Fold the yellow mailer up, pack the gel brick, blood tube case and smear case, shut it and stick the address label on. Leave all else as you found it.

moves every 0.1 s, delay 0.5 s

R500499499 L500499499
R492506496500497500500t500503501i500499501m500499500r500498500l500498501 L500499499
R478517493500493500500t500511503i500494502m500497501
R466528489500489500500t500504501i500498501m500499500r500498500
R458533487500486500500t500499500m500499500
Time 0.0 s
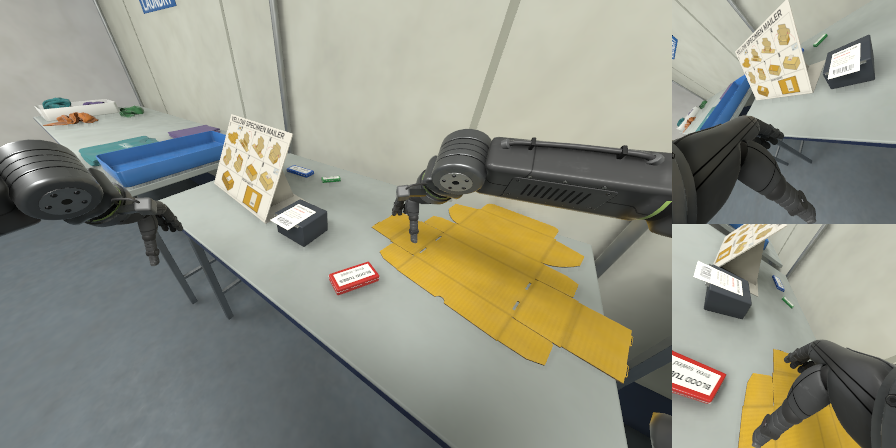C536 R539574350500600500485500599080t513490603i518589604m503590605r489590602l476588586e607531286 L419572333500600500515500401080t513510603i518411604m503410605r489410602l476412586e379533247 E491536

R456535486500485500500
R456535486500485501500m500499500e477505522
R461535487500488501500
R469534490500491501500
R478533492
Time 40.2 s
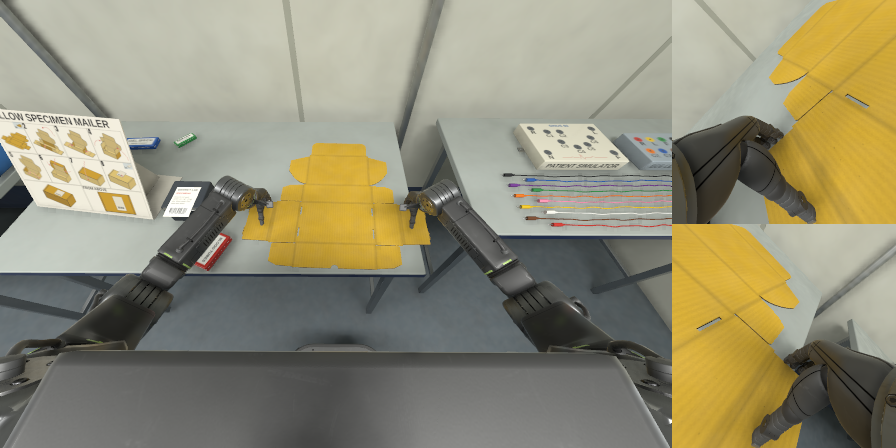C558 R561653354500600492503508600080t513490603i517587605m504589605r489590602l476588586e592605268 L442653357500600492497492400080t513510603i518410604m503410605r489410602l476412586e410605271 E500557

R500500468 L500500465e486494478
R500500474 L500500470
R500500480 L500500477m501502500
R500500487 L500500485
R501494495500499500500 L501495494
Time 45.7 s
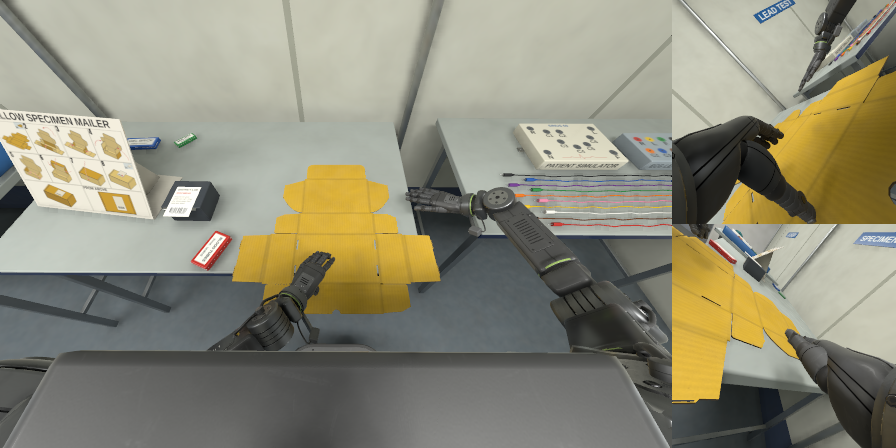C558 R573651353477596515421472554025t547587563i523621581m503629586r485622582l466604571e606595265 L492646301523589541458546422080t513511603i518411604m504411605r489410602l476412586e411614222 E500557

R473514515501494501500t499500500i500501498
R459507520501490502500t499501500
R449504525501488502500t501500500 Lt502500500
R447502524501488502500t499501500i500501499
R448501521501491501500
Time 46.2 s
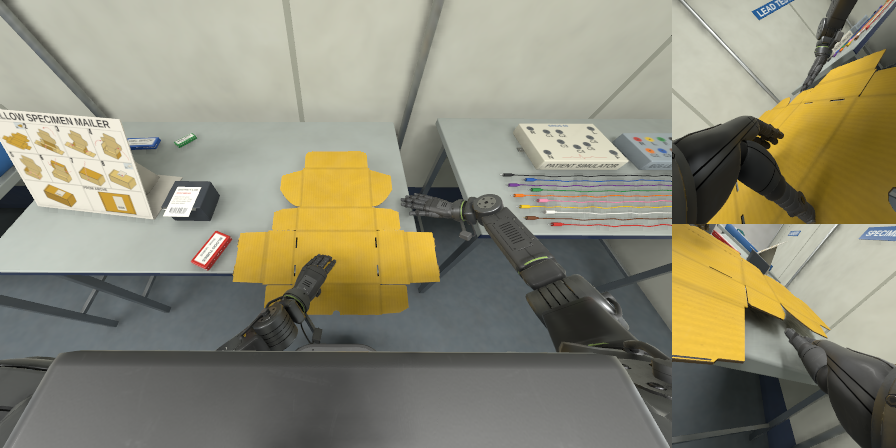C558 R572661355477596515420473553025t548587562i523621581m503629586r485622582l466604570e599599269 L493652302522589541459546422080t512511603i518411604m504411605r489410602l476412586e414615221 E500557

R452499516501494500500t501500500
R454499512i500501498
R464498508 L500498501497500501500
R477499504 L501495505491500504500
Rt499500500i500501499 L502492508486500508500
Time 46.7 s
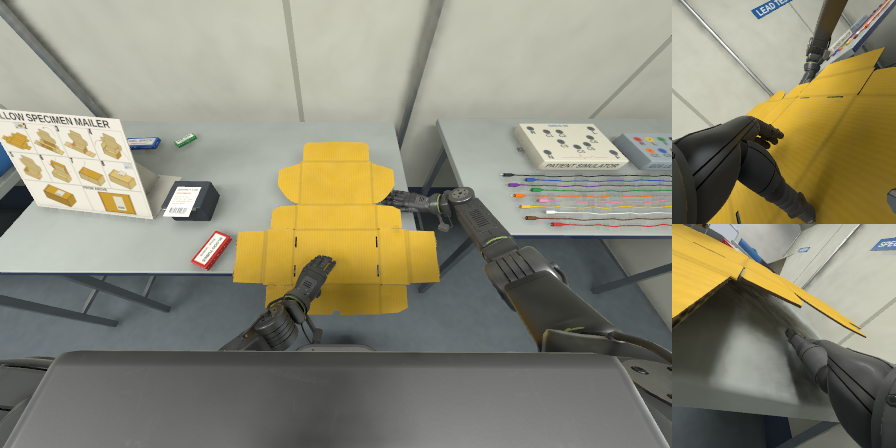C558 R555664364472595512415469542024t547587562i522620582m503629586r485622582l466604570e585599283 L493653302522589541459546421080t512511603i518411604m504411605r489410602l476412586e414615220 E500557

L503492510482500510500
L504492509480501511500
Ri500502498 L505494509480501511500t499499500e509505548
L505495508481501510500t499500500e513504544
L504498508482501509500t499500500
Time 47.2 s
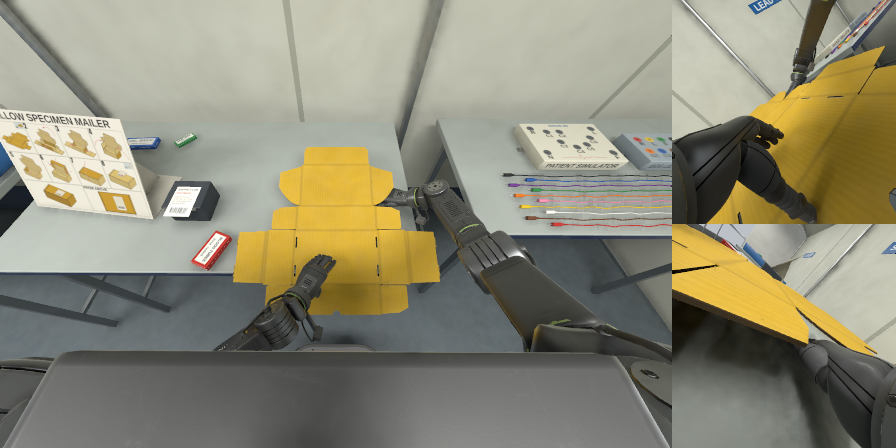C558 R541664368472595512413469538025t548587562i522620583m503629586r485622582l466604570e574598290 L493652303520591536458541419080t514512603i518411604m504411605r489410602l476412586e414616223 E500557

L503502506485501507500
L502505504489500506500
R499498499 L501509502492500504500
L500511500494500504500
R499491501 L500512500495500503500
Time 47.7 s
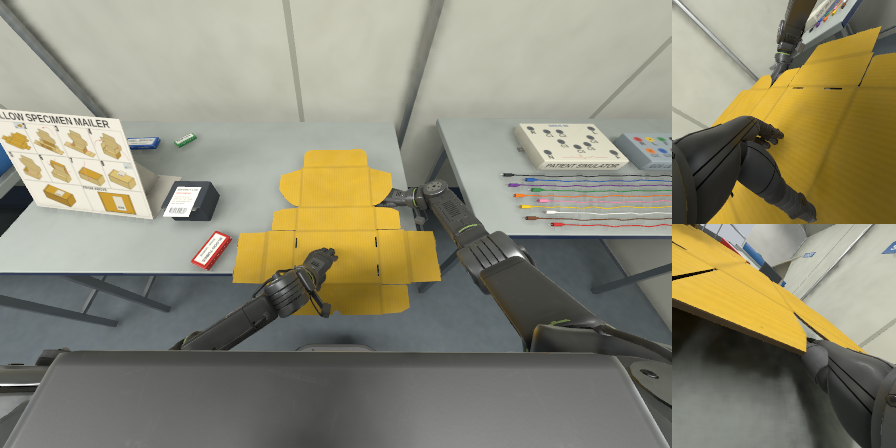C558 R540664368472595512413469539025t547587562i522621581m503629586r485622582l466604570e573598290 L494650306506599511454513412080t513511603i518411604m504411605r489410602l476412586e415618240 E500557

R499478503500499500500e514496498 L500510499496500502500m500500501
R499466501499498498500
R500458493498497496500t501500500
R500457482497497495500
R501459473497497494500t500501499 Lm501501502
